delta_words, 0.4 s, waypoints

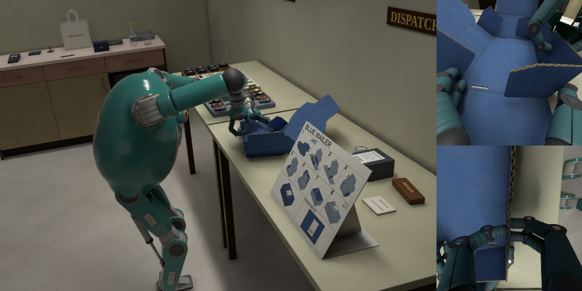R 39 836 1940, 7 100 1, -99 7 -12, 0, tips 0 -11 128, 12 6 129, -12 4 129. L 115 850 2018, 12 37 -92, -99 0 -13, 126, tips 0 83 139, 12 -87 138, -12 -80 141. Base. Camera 879, -4 41 91, 100 9 0

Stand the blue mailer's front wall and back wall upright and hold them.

R left 2 down 2 away 1 ccw 1 tipleft 1t500515489i500487493m500489491 L right 2 near 1 tipaway 0 close 8t500482509i500514507m500512506 B500500500
